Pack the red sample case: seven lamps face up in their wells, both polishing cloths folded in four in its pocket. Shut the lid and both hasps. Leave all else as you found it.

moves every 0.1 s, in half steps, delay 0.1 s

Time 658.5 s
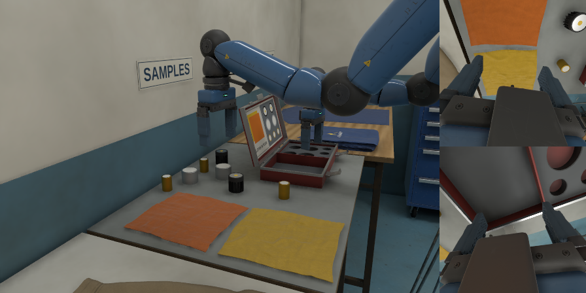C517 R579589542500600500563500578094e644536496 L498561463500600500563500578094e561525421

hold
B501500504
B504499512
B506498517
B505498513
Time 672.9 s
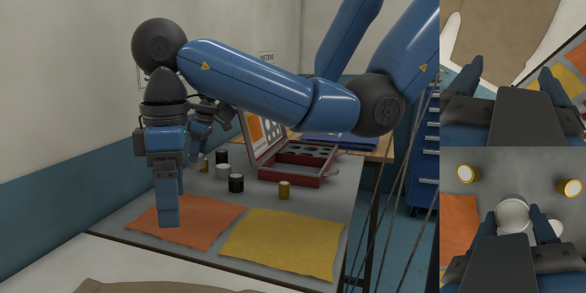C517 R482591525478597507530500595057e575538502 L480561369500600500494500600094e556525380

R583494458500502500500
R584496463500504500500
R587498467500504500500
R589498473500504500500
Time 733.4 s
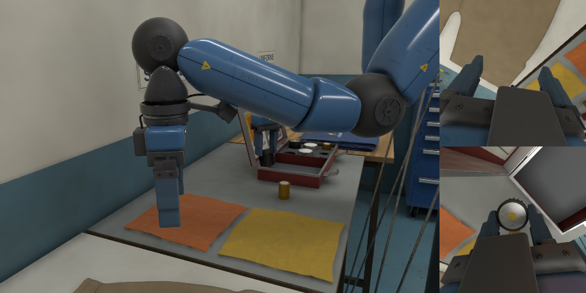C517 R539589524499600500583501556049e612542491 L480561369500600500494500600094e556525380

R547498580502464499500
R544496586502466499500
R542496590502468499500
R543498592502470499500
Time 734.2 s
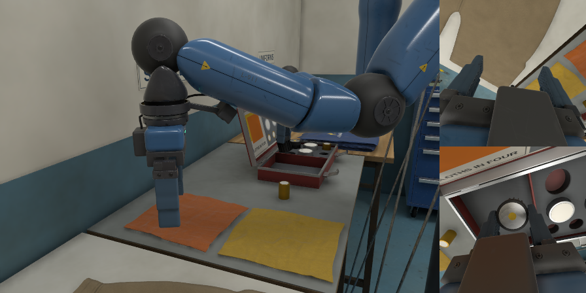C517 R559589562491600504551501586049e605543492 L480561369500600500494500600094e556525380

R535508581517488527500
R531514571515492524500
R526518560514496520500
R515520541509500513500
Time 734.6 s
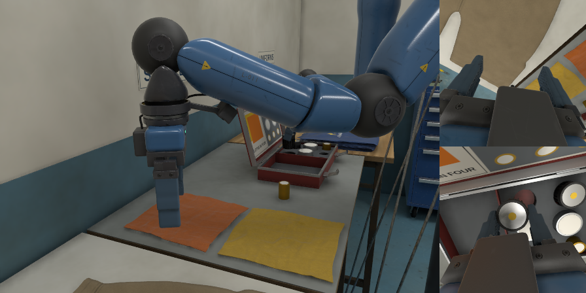C517 R567592577473595513545500590049e604543492 L480561369500600500494500600094e556525380

R508520521505500507500
R504512509
R501504502
hold
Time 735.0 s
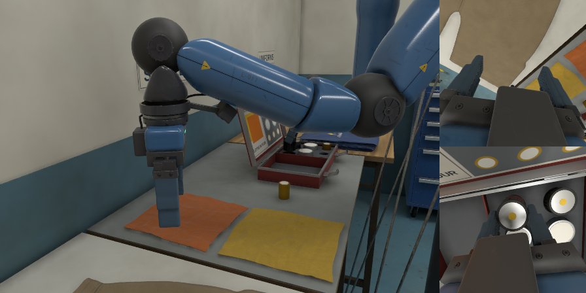C517 R568595580470594515544500590049e604543493 L480561369500600500494500600094e556525380

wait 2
R500500500
R498504501
R497506500
R497508500498502501500
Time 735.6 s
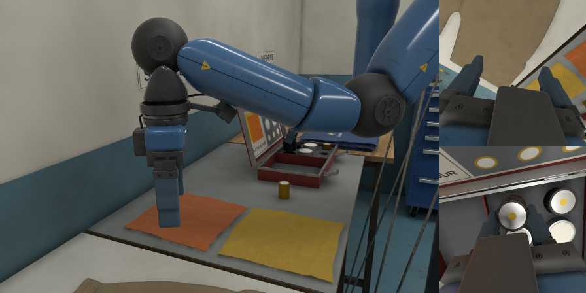C517 R567595580470594515545500590049e604543493 L480561369500600500494500600094e556525380

R499510498
R500510500
R500510500
R500510500
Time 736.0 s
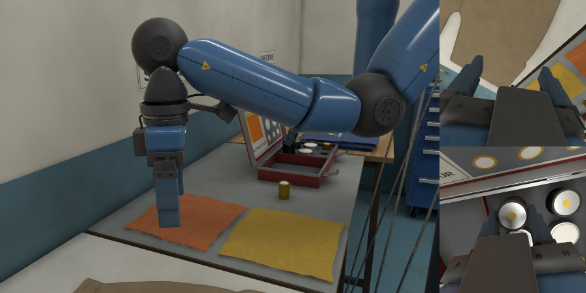C517 R567598580470594515545501589049e604543493 L480561369500600500494500600094e556525380

R500510500
R500510500
R501510502
R500510500
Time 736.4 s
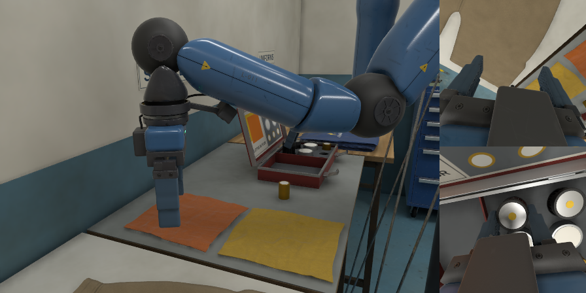C517 R567600580470594515545501589049e604543494 L480561369500600500494500600094e556525380

R502510499
R502510499
R500510500
R500510500
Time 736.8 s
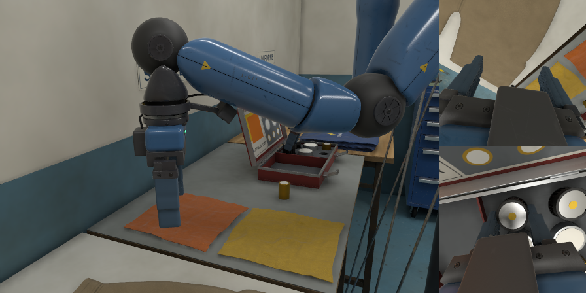C517 R567603580470594515545501589049e604543494 L480561369500600500494500600094e556525380

R500506500
R500504500
hold
hold
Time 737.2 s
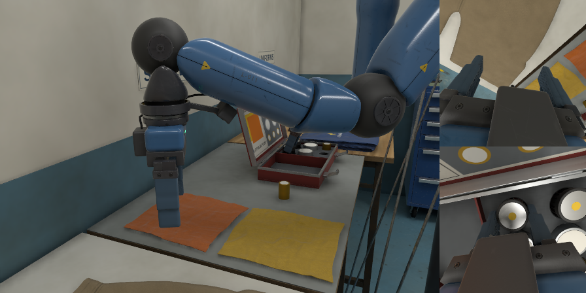C517 R567604580470594515545501589049e604543494 L480561369500600500494500600094e556525380

R500500500500500500510
R500500500500500500506
hold
hold
hold
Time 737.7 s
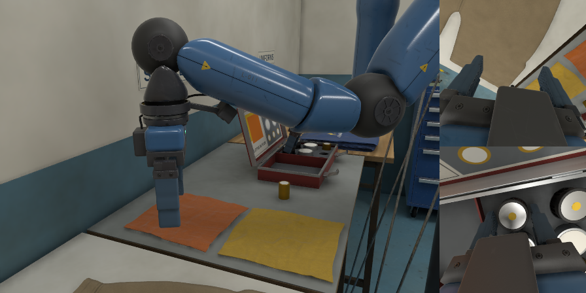C517 R567604580470594515545501589054e604543494 L480561369500600500494500600094e556525380

hold
R502496499
R502488499
R500478500
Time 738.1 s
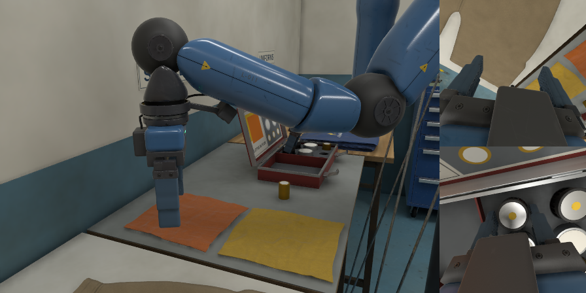C517 R567603580470594515545501589055e604543493 L480561369500600500494500600094e556525380

R500470500502500499500
R500466500
R502468499
R500476500
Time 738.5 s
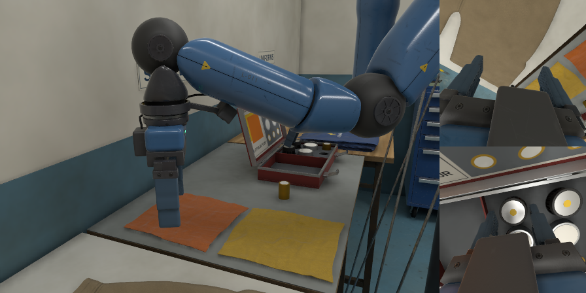C517 R567596580470594516545500589055e604543493 L480561369500600500494500600094e556525380

R500488500
hold
hold
R496498491498500497500
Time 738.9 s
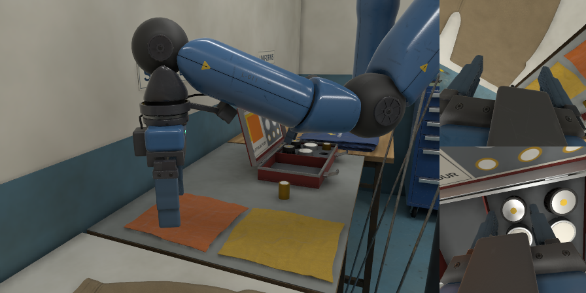C517 R567595580470594516545500589055e604543493 L480561369500600500494500600094e556525380

R492494479495500489500
R486488463492500481500
R478484449487500475500
R472482436485500472500
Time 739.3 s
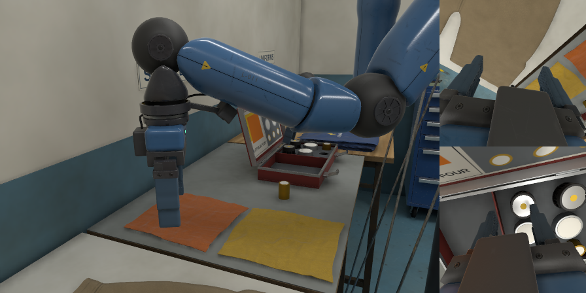C517 R564592572483598509545499589055e604543493 L480561369500600500494500600094e556525380

R468482427485498472500
R466484421487498478500
R462488419491500484500
R459494419
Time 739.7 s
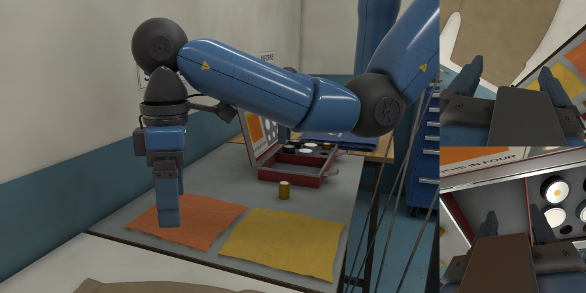C517 R556589555500600500545499589055e605543493 L480561369500600500494500600094e556525380

R459500419
R459500419
R456500418
R453500420
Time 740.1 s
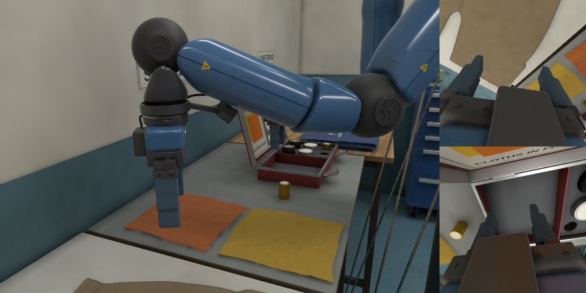C517 R547589537501600500545499589055e610543491 L480561369500600500494500600094e556525380

R452502422498500504500
R445500426499500506500
R438500434500500507500
R428502443501500509500
